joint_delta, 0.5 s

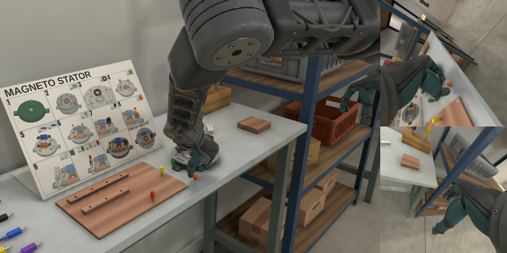R joints 82 30 -107 131 35 -89 107, 384 -30 109, 0 0 -100, 100 0 0, 86, tips 15 -4 125, 24 97 125, 6 98 125, -10 40 66. L joints 59 109 -105 116 145 -18 -118, 321 490 29, 32 18 -93, -49 87 0, 12, tips 15 -27 124, 15 -66 125, 6 -44 74, -10 -40 66. Torso joints 406. Base. Camera -473 733 529, 88 -25 -41, -27 -96 1

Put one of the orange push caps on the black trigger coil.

R501500501501501499500499t500500500i501500500m500500500r500500500 L557486440486482509503501t500500500i499500500m500500500r500500500 B500500500
